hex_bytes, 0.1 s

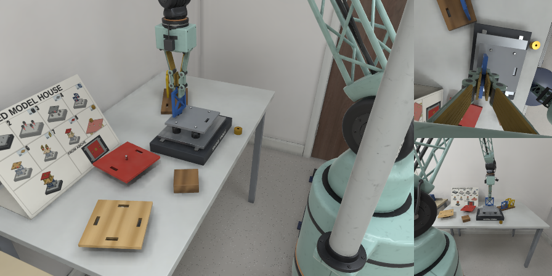R -102 528 1109, 0 100 -1, 92 -1 -39, 6. Base. Camera 722, 0 55 83, 100 -1 0

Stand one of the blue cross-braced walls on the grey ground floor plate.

8007FB821800800800FF9800800800
